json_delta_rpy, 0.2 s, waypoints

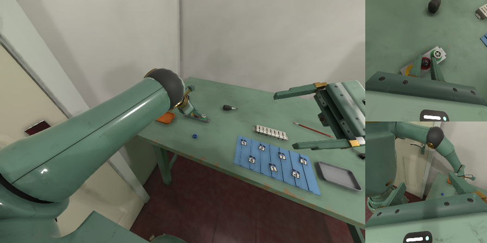R 444 -123 312, -26 92 -28, 86 35 37, 110. L 707 141 39, 45 -52 -72, -75 -66 1, 23. Camera 178 29 493, 67 25 -70, 35 -94 0

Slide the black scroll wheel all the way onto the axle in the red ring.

{"right": {"position": {"x": 0.2, "y": 0.1, "z": -0.1}}, "left": {"position": {"x": 0.4, "y": 0.0, "z": -0.7}, "grip": 0.30}}
